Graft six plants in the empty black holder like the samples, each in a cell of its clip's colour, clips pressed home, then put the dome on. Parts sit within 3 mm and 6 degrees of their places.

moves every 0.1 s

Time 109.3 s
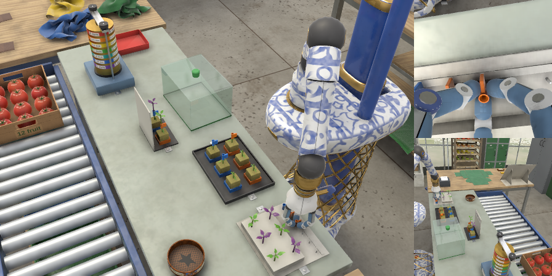C545 R566772437500600500479500402006t500489647i511506647m492505647e574645485

Ri487493493
Rm510495494
hold
hold
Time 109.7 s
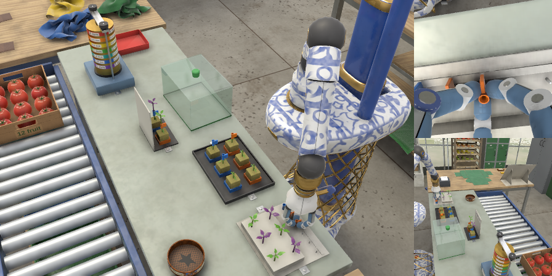C545 R566772437500600500479500402004t500490646i510506646m492504646e574645485

R500493500i488493493m511495494
R500485501
R498478504t500508495i487493492m512495493
R494474510
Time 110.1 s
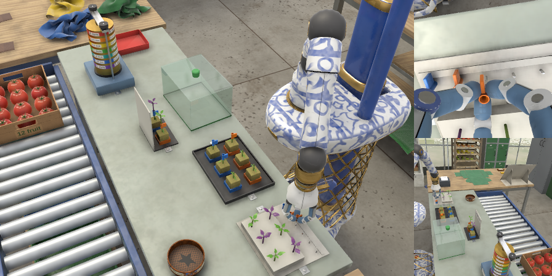C545 R565765438499600500480500402004t500490645i510506646m492504646e574641489

R487471521t500509496i486492492
R481471531t500509495i486492491m513494492
R477475537t500510495i485491490m514494492
R476480540t500511494i484491489m515493491
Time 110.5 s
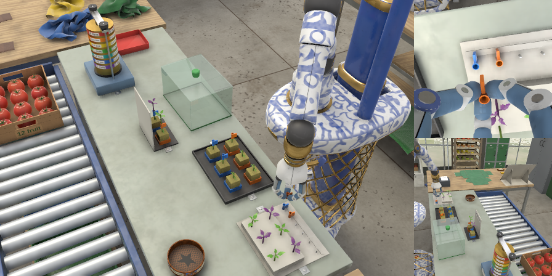C545 R557754452499600499480499402003t500490645i510505646m492504646e572632502

R474484542
R474488543
R473491543i484491490m515494491
R473493544
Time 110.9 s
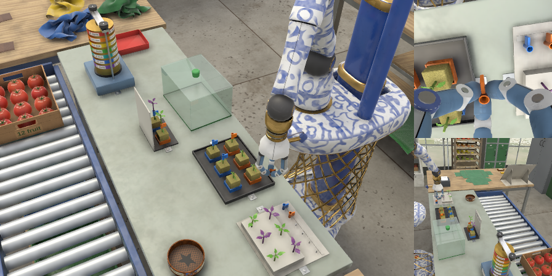C545 R546749470500600499480499402003t500490645i510506646m492504646e571625515

R473495544
R474497544
R473499544
R474501544
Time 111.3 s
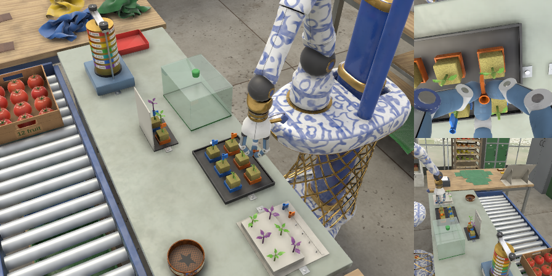C545 R535748489500600499480499402003t500490645i510506646m493504646e570622525

R478504537
R483506529
R490504516
R496501506
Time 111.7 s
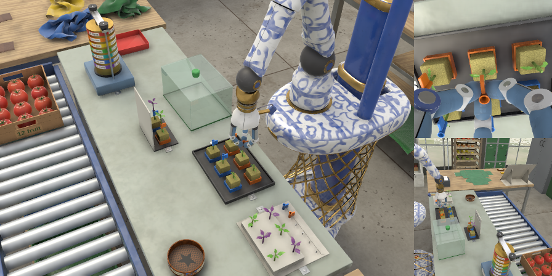C545 R529750499500600499479499402003t500490645i510506646m493504646e567622529

hold
hold
hold
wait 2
R501500499
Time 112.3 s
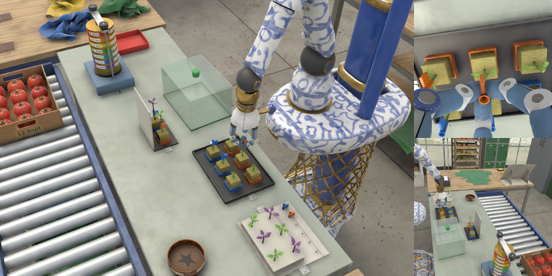C545 R529750499500600500479500402003t500490645i510506646m493504646e567622529

Ri484490490m516495492
hold
hold
R500501500500500499500
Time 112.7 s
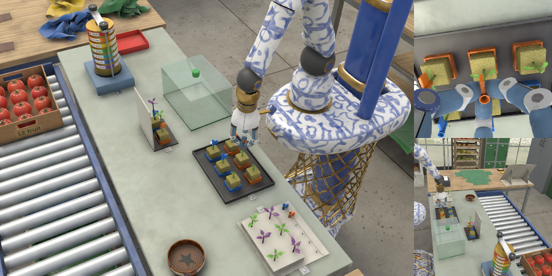C545 R530750499500600500479500402003t500491645i510505646m493505646e567622529

R500504500500500498500
R500505499500500498500
R500505499500500498500
R500505500
